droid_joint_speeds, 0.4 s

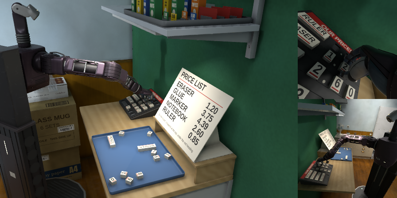R joints 84 72 -116 91 23 -47 100, 518 -477 71, 18 -15 -97, 76 -60 23, 21, tips 12 23 104, 20 57 105, 5 57 106, -9 36 47, -18 35 43. Torso joints 697. Base. Camera -801 -1221 758, 80 45 -40, 49 -87 1

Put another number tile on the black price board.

[0.00, 0.00, 0.00, 0.00, 0.00, 0.00, 0.00, 0.65, -0.001, -0.035, 0.006, 0.002, 0.024, 0.003, 0.001, 0.027, 0.006, 0.000, 0.000, 0.000, 0.000, 0.000, 0.000, 0.000, 0.000, 0.000, 0.000]
